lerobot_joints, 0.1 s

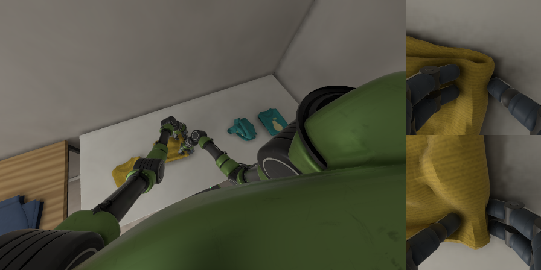R joints -15 -4 81 50 -67 93, 417 -32 23, 0 15 -99, -9 -98 -15, 24, tips 0 -21 145, 12 20 147, -12 20 147. L joints -25 27 43 32 -57 105, 555 -34 24, 0 15 -99, 8 -99 -15, 27, tips 0 23 145, 12 -22 146, -12 -21 146. Torso joints 760. Base. Camera 90 -25 964, 39 -17 -90, -39 -92 0
{"right_j1.pos": -14.5, "right_j2.pos": -3.8, "right_j3.pos": 81.3, "right_j4.pos": 50.4, "right_j5.pos": -67.4, "right_j6.pos": 93.5, "right_grip.pos": 19, "right_thumb_x.pos": 0.0, "right_thumb_y.pos": -21.2, "right_thumb_z.pos": 145.2, "right_index_x.pos": 11.5, "right_index_y.pos": 19.7, "right_index_z.pos": 146.7, "right_middle_x.pos": -11.5, "right_middle_y.pos": 20.2, "right_middle_z.pos": 146.7, "left_j1.pos": -25.0, "left_j2.pos": 27.4, "left_j3.pos": 43.0, "left_j4.pos": 32.0, "left_j5.pos": -57.3, "left_j6.pos": 105.1, "left_grip.pos": 21, "left_thumb_x.pos": 0.0, "left_thumb_y.pos": 22.7, "left_thumb_z.pos": 145.2, "left_index_x.pos": 11.5, "left_index_y.pos": -21.6, "left_index_z.pos": 146.3, "left_middle_x.pos": -11.5, "left_middle_y.pos": -20.8, "left_middle_z.pos": 146.5, "t1.pos": 759.7, "forward.pos": 0.0, "left.pos": 0.0, "turn_left.pos": 0.0}

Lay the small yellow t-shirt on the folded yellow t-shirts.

{"right_j1.pos": -15.2, "right_j2.pos": -3.6, "right_j3.pos": 81.1, "right_j4.pos": 50.3, "right_j5.pos": -67.0, "right_j6.pos": 94.0, "right_grip.pos": 13, "right_thumb_x.pos": 0.0, "right_thumb_y.pos": -17.2, "right_thumb_z.pos": 145.2, "right_index_x.pos": 11.5, "right_index_y.pos": 14.7, "right_index_z.pos": 146.7, "right_middle_x.pos": -11.5, "right_middle_y.pos": 15.2, "right_middle_z.pos": 146.7, "left_j1.pos": -24.6, "left_j2.pos": 26.6, "left_j3.pos": 44.4, "left_j4.pos": 31.9, "left_j5.pos": -58.1, "left_j6.pos": 105.0, "left_grip.pos": 15, "left_thumb_x.pos": 0.0, "left_thumb_y.pos": 18.7, "left_thumb_z.pos": 145.2, "left_index_x.pos": 11.5, "left_index_y.pos": -17.6, "left_index_z.pos": 146.3, "left_middle_x.pos": -11.5, "left_middle_y.pos": -15.8, "left_middle_z.pos": 146.5, "t1.pos": 759.6, "forward.pos": 0.0, "left.pos": 0.0, "turn_left.pos": 0.0}
